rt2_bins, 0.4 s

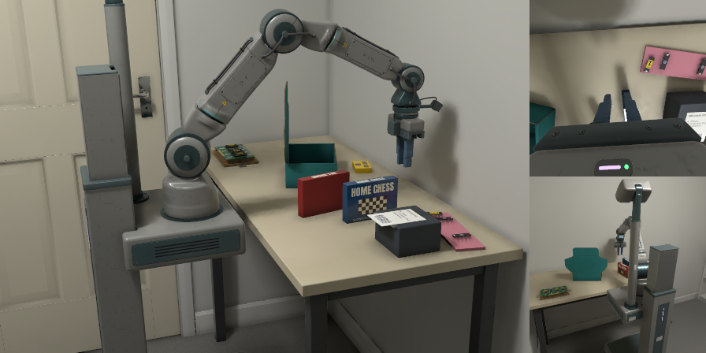R 623 -101 137, 0 0 -100, 2 -100 0, 23. Base. Camera -221 -1582 635, 28 91 -30, 95 -30 -3

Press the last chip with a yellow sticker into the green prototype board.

0 152 75 83 129 128 67 202 128 128 128
